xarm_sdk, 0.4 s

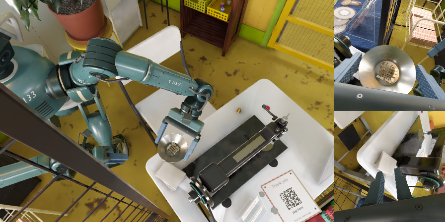R 345 293 935, 3 77 -64, 2 64 77, 20. L 375 470 1009, 55 -59 -59, -73 -68 0, 99. Camera 613 447 1768, -44 5 -90, 24 97 -7
right.set_servo_cartesian([344.6, 293.4, 934.7, 129.9, 0.4, 178.0])
right.set_gripper_position(158)
left.set_servo_cartesian([375.1, 470.3, 1008.7, -180.0, -54.2, -47.2])
left.set_gripper_position(765)

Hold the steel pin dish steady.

right.set_servo_cartesian([344.5, 293.2, 935.1, 129.9, 0.4, 178.0])
left.set_servo_cartesian([347.4, 414.4, 955.8, -180.0, -54.1, -47.1])
left.set_gripper_position(672)
